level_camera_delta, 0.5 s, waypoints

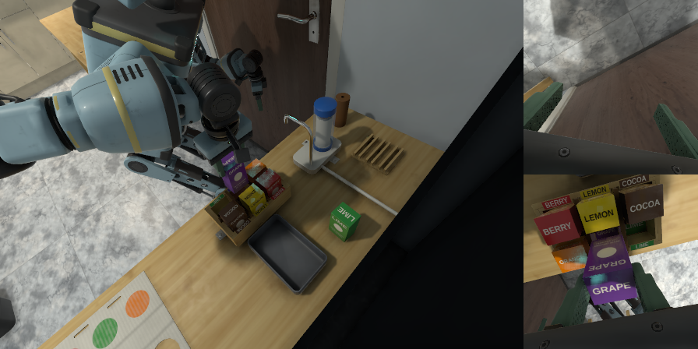R -141 438 352, -13 99 7, -73 -5 -68, 49. L -126 768 1001, 0 100 0, -3 0 100, 110. Base. Camera 1399, -12 81 58, 99 15 0

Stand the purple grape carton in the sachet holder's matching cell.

R504529501499500501498 L500500500 B500500500
